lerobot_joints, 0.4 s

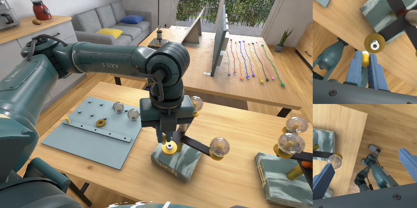R joints 160 85 -134 109 -76 114 -103, 330 -441 371, -1 -1 -100, -78 -62 1, 110. L joints 87 44 -80 130 -86 98 121, 324 133 249, -1 0 -100, 56 -83 0, 12. Torso joints 448. Base. Head 28 42. Camera 103 39 582, 66 35 -67, 47 -88 0
{"right_j1.pos": 160.3, "right_j2.pos": 85.3, "right_j3.pos": -133.6, "right_j4.pos": 109.4, "right_j5.pos": -76.2, "right_j6.pos": 114.2, "right_j7.pos": -103.4, "right_grip.pos": 100, "left_j1.pos": 87.5, "left_j2.pos": 43.6, "left_j3.pos": -79.8, "left_j4.pos": 130.2, "left_j5.pos": -85.6, "left_j6.pos": 97.7, "left_j7.pos": 121.0, "left_grip.pos": 11, "t1.pos": 447.9, "forward.pos": 0.0, "left.pos": 0.0, "turn_left.pos": 0.0, "pan.pos": 27.9, "tilt.pos": 42.1}

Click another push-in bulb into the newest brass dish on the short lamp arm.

{"right_j1.pos": 160.3, "right_j2.pos": 85.3, "right_j3.pos": -133.7, "right_j4.pos": 109.4, "right_j5.pos": -76.2, "right_j6.pos": 114.1, "right_j7.pos": -103.5, "right_grip.pos": 100, "left_j1.pos": 86.9, "left_j2.pos": 42.6, "left_j3.pos": -80.4, "left_j4.pos": 128.6, "left_j5.pos": -86.8, "left_j6.pos": 97.3, "left_j7.pos": 120.2, "left_grip.pos": 0, "t1.pos": 447.9, "forward.pos": 0.2, "left.pos": 0.1, "turn_left.pos": 0.0, "pan.pos": 27.9, "tilt.pos": 42.1}
